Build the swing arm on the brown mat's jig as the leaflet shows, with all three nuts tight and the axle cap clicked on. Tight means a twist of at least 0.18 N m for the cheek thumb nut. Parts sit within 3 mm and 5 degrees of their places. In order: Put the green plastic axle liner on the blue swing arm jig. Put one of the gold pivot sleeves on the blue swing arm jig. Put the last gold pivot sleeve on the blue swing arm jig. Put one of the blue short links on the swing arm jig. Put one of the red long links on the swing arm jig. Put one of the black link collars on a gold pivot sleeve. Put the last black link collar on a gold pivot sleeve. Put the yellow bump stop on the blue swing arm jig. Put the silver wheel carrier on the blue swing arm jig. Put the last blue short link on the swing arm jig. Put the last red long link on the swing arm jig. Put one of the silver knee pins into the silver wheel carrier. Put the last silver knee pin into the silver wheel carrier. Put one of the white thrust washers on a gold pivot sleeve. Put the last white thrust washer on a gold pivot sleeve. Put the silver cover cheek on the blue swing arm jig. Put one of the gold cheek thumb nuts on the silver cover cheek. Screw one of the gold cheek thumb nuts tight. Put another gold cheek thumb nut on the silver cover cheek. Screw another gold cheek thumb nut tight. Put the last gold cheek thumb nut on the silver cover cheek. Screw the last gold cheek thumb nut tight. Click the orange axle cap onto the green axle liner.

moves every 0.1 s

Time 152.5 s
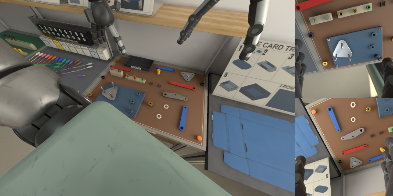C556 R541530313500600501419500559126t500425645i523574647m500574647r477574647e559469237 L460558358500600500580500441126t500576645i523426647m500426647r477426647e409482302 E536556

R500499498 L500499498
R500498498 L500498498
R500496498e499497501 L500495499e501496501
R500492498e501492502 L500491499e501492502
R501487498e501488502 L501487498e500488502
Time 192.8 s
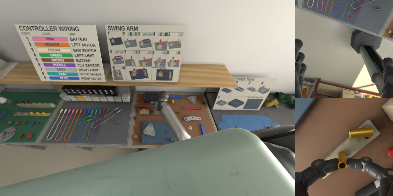C556 R527694349500600501425499566008t500485628i523585641m500510630r477588640e555635263 L379559283500600500597500523126t500576645i523426647m500426647r477426647e389482207 E487556

R494470472504505506500
R490464460504506508500i500497502r500497502e516502465
R486461455504506509500e520500466
R475470459500501506500i500497502e518499482
R464483466495494501500
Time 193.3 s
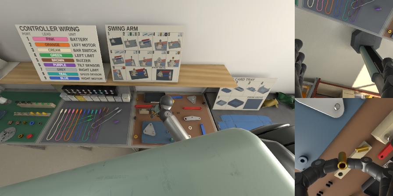C555 R519677330488599507431486571008t500485628i523580644m500510630r477583643e564636249 L379558283500600500597500523126t500576645i523426647m500426647r477426647e388482208 E487556

R464495471493485496500i500497502r500501499
R472504474494478493500
R485505482496483495500
R495501491498492499500r500498501
R500499497
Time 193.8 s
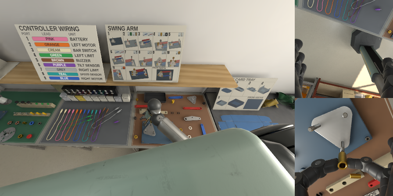C556 R507677318495600497414498552008t500485628i523578645m500510630r477584643e567635253 L379559283500600500597500523126t500576645i523426647m500426647r477426647e389482207 E487556

hold
hold
R501502500
R501504500501500500500
R501506499502500500500
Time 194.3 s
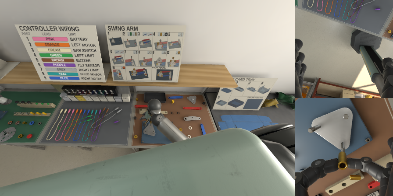C556 R507678318495600497414497551008t500485628i523578646m500510630r477582644e566635253 L379559283500600500597500523126t500576645i523426647m500426647r477426647e389482208 E487556

R501508499
R501511499
R501514499
R501515499
R501515499
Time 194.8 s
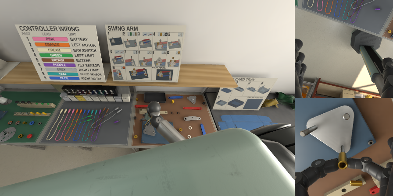C556 R507685318495600498414497551008t500485628i523578646m500511630r477582644e564636250 L379559283500600500597500523126t500576645i523426647m500426647r477426647e388482208 E487556

R501516499
R501516499
R501513498
R501510498
R501506499
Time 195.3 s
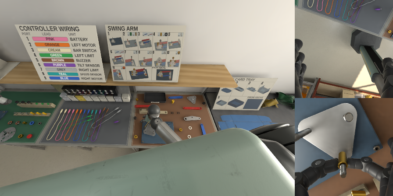C556 R507692318495600498414496551008t500485628i523578646m500511630r477582644e561636246 L379559283500600500597500523126t500576645i523426647m500426647r477426647e388482208 E487556

hold
hold
Rt500505498r500499500
Rt500502499m500496498
Rt500499500m500499500r500501500
Rm500501500r500501500
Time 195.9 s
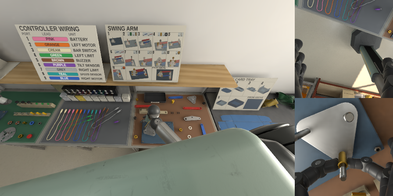C556 R507693318495600498414497551009t500484629i523578646m500511631r477581644e561636246 L379559283500600500597500523126t500576645i523426647m500426647r477426647e388482208 E487556

Rt500499500m500501500
Rt500499500m500501500
R501500499t500497500m500502500
Rt500495500m500504499
Rm500504499
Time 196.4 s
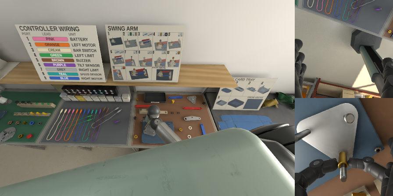C556 R507693318495600498414497551015t500481629i523578646m500514631r477582644e561636246 L379559283500600500597500523126t500576645i523426647m500426647r477426647e388482208 E487556

Rt500499500i500507496m500504500r500506497
Ri500514492r500511493
Ri500517490r500514491
Ri500513491
Ri500511492r500508494
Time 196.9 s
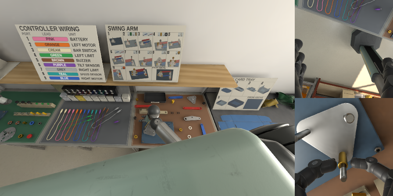C556 R507693318495600498414497551020t500480629i523594636m500518631r477593637e561636246 L379559283500600500597500523126t500576645i523426647m500426647r477426647e388482208 E487556

Ri500508493
R501499499t500499500i500506495m500501500r500504497
R501490499t500498500m500503500r500504496
R501480499r500504496
R501475500
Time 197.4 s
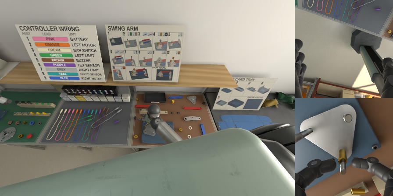C556 R507689318495600499414496551023t500479629i523602630m500520631r477598633e563636248 L379559283500600500597500523126t500576645i523426647m500426647r477426647e389482208 E487556

R501475500500501500500r500505496
R505485508501515499500
R508497517502531498500r500503498
R512507526501543496500r500503497
R513512532499549494500e496497538
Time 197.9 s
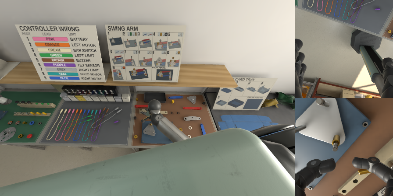C556 R510684325499600502442498581024t500478628i523602629m500521631r477601631e566635257 L379559283500600500597500523126t500576645i523426647m500426647r477426647e388482208 E487556

R514516536497551491500
R513518537495552488500
R508515533495551485500
R502511526497550483500
R500508520499543484500
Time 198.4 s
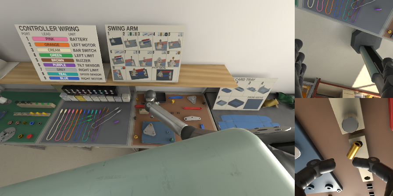C556 R515692343519597486536506593024t500478628i523602629m500521631r477603629e555629283 L379559283500600500597500523126t500576645i523426647m500426647r477426647e388482207 E487556

R499506514500534486500
R500503508500521491500
hold
hold
hold
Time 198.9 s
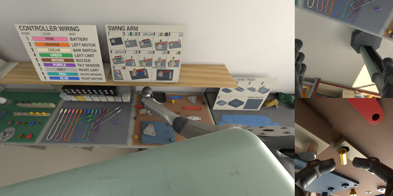C556 R515694347526594478565499576024t500478628i523602629m500521631r477603629e546625291 L379559283500600500597500523126t500576645i523426647m500426647r477426647e389482207 E487556

R501505499
R501510500500500499500
R500511500
R500509500
R501505499
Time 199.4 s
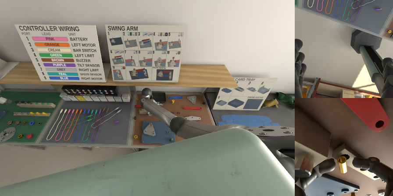C556 R515698347527594478565499576024t500478628i523602629m500520630r477603629e543624290 L379559283500600500597500523126t500576645i523426647m500426647r477426647e389482207 E487556

hold
Rt500499501
hold
Rt500501501m500499501
Rt500504501m500496501
hold
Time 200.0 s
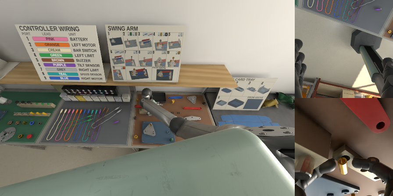C556 R514698348527594479565499576022t500480628i523602629m500519630r477603629e542625291 L379559283500600500597500523126t500576645i523426647m500426647r477426647e389482207 E487556

Rt500504501m500496501
Rm500496501
Rt500502501m500496501
Rt500503500m500495500
Rm500495500
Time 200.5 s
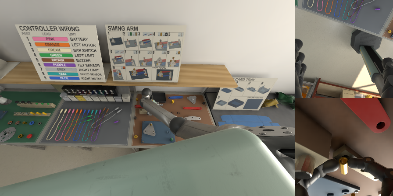C556 R514698348527594479565499576010t500484628i523602629m500512630r477603629e542625291 L379559283500600500597500523126t500576645i523426647m500426647r477426647e389482207 E487556

Rt500498500m500499500
Rt500500499i500499501m500497498r500499501
Rt500503498i500496503m500493496r500494505
Rt500505498i500494505m500491496
Ri500494505m500492496r500494505
Rt500506499i500494505r500494505
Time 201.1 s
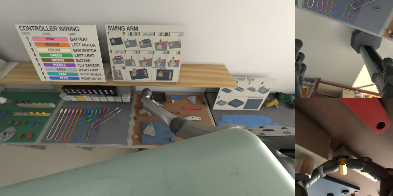C556 R515699348527594479565499576008t500484627i523597634m500510629r477597634e542625290 L379559283500600500597500523126t500576645i523426647m500426647r477426647e389482207 E487556

Ri500493505m500492496r500493505
Ri500493504r500493505
Ri500493504r500493504
R502500499t500505498i500493504r500493504
R502494499i500493504r500493504
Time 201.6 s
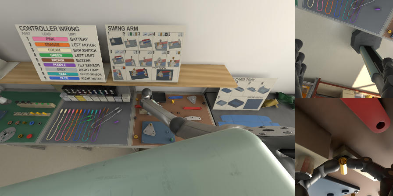C556 R515699348527594479565498576008t500485628i523591637m500511630r477587641e542625290 L379559283500600500597500523126t500576645i523426647m500426647r477426647e389482207 E487556

R502488497500500500500r500493504
R502485492505501502500t500503499i500494503m500494497r500494503
R502485486511503505500t500501500i500496503m500497499r500497501
R502485480515505506500t500502499m500496498
R502485477516505507500t500503498i500497502m500495497
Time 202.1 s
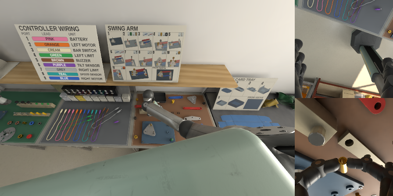C556 R515692342521597492568491573009t500485629i523583642m500511630r477580644e557628286 L379558283500600500597500523126t500576645i523426647m500426647r477426647e389482207 E487556

R502485476516505508500t500504498i500496502m500494497e539508474
R501484477516505508500i500496502m500493496r500499501e537506474
R501484478516505508500t500505497m500492496r500498501e535502477
R501485478516505508500t500506497m500491495e533500478
R501485478516505509500e532497479
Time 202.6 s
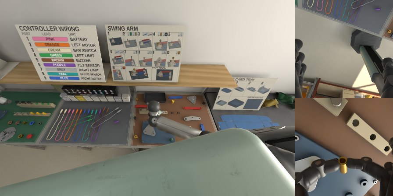C556 R515683331507597521576481562008t500485628i523579645m500510630r477578645e578630273 L379559283500600500597500523126t500576645i523426647m500426647r477426647e388482207 E487556

R501486477515504510500i500499500m500491496e529496483
R501489476515502510500t500505498m500492497e522499472
R501492476514500510500m500491496e515503447
R501494475514499509500m500492496e515500430
R501494475515499509500m500491495
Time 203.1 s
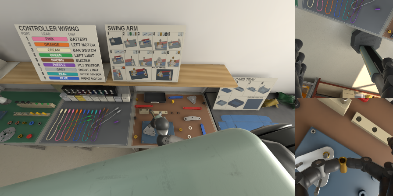C556 R514678319490588547582481554007t500485629i523578645m500510631r477578645e590629251 L379558283500600500597500523126t500576645i523426647m500426647r477426647e388482207 E487556

R500494475516498510500t500506497
R500495476515498510500
R500496476515498510500
R499497478515497510500t500505497m500492495
R499498483513496511500t500506497m500491495
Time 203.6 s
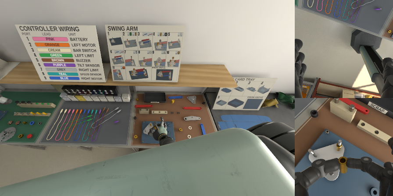C556 R513675307473568568583481552007t500485629i523578645m500510631r477578645e605620235 L379559283500600500597500523126t500576645i523426647m500426647r477426647e388482208 E487556

R499499489511495512500
R499501494509494513500t500505497m500492495
R499502496509494513500t500503498m500495497
R499502497509494513500t500504498m500494497
R498502497509494513500t500503499i500502499m500496498r500502499
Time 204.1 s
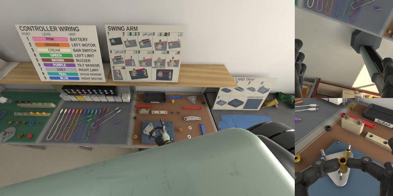C556 R512675304452547575581490558008t500485629i523578645m500511631r477578645e614613239 L379559283500600500597500523126t500576645i523426647m500426647r477426647e388482208 E487556

R498502497508495511500i500504499r500504498
R499501497506496508500i500505498r500504498
R500500498503498505500r500504498
hold
hold
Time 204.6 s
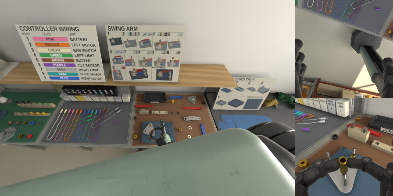C556 R511675303443533575578495562008t500485629i523583643m500511631r477582643e616612240 L379559283500600500597500523126t500576645i523426647m500426647r477426647e388482208 E487556

R501502499499500500500i500501499r500502499
R502504498
R502507498499499499500
R501509498
R501511499
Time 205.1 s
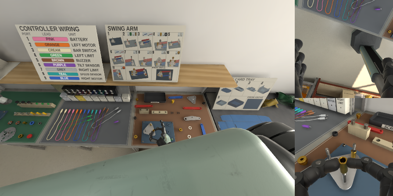C556 R511678302442535574578496563008t500485629i523583642m500511631r477584642e615613240 L379559283500600500597500523126t500576645i523426647m500426647r477426647e388482208 E487556

R500513499
R500515500
R501516500
R501517499
R501516499
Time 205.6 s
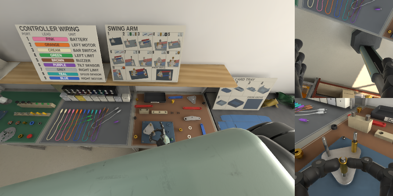C556 R511687303442535574578496563008t500485629i523583642m500511631r477584642e611616239 L379559283500600500597500523126t500576645i523426647m500426647r477426647e388482208 E487556

R501513499e493506502
R500509499e495505503
R500505499
hold
Rt500503498m500494497r500499501
Ri500498502m500493497r500497502
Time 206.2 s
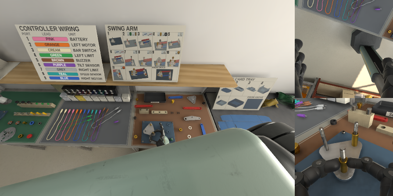C556 R511691303442535574578496563008t500486628i523583642m500511631r477584642e609617240 L379558283500600500597500523126t500576645i523426647m500426647r477426647e388482208 E487556

Ri500498501m500494497
Rt500501500i500499500m500498499r500500499
Rt500499500i500501499m500501500r500502499
hold
Rt500498500m500501500
Rt500498500m500501500
Rt500496500m500503500
